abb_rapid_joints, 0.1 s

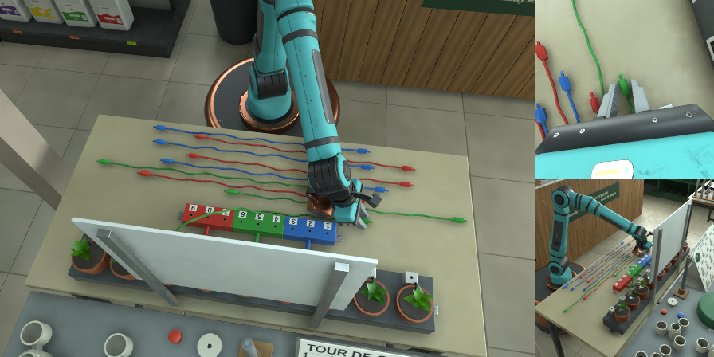R joints -22 9 108 34 53 100, 675 359 16, 5 50 -86, 99 -11 0, 25. Camera 1138 201 1023, -48 -10 -87, -17 99 -2
MoveAbsJ [-22.3,9.1,107.7,33.8,52.8,100.2], vmax, fine, tool0;
g_MoveTo 24.5;

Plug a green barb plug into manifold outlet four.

MoveAbsJ [-22.4,8.9,108.0,33.6,52.0,100.7], vmax, fine, tool0;
g_MoveTo 0.0;
